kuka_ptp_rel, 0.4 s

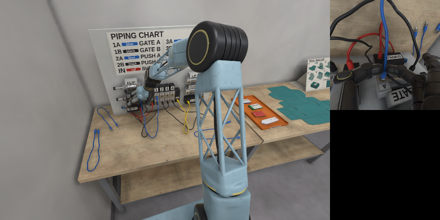R joints 12 31 22 99 10 30 -94, 828 127 147, 35 30 -88, -5 95 30, 3, tips 0 -15 157, 30 100 174, 0 11 159, -30 107 171. Torso joints 468. Base. Head -16 40. Camera 22 180 749, 74 -21 -64, -28 -96 0

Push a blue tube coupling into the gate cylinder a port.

PTP_REL {A1 -0.14, A2 0.52, A3 -0.19, A4 -1.16, A5 -0.24, A6 0.67, A7 0.13}
GRIP(0.0)
SET_index({index_x 0.0, index_y -0.4, index_z 1.5})
